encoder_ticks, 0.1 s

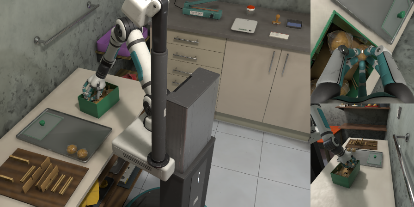R joints 23 38 105 50 41 -51, 616 -101 90, 30 42 -86, 94 -26 20, 24, tips 0 -21 146, 19 -6 145, 12 16 145, -11 16 145, -19 -6 145. Torso joints 648. Base. Camera -548 920 1223, 45 -65 -62, -82 -57 0
2315,2484,3244,2619,2518,1467,24,0,-21,146,19,-6,145,12,16,145,-11,16,145,-19,-6,145,648,0,0,2048

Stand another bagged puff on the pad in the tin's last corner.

2308,2477,3244,2599,2513,1491,28,0,-24,146,22,-7,145,14,19,145,-13,18,145,-22,-7,145,648,0,0,2048
